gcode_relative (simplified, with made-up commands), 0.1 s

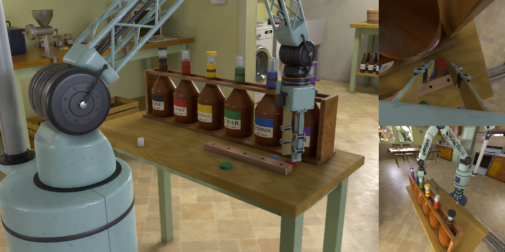R 768 -133 54, 0 0 -100, -52 -86 0, 54. Camera -403 -779 586, 68 66 -32, 69 -73 -3

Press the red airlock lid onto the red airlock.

G4 P0
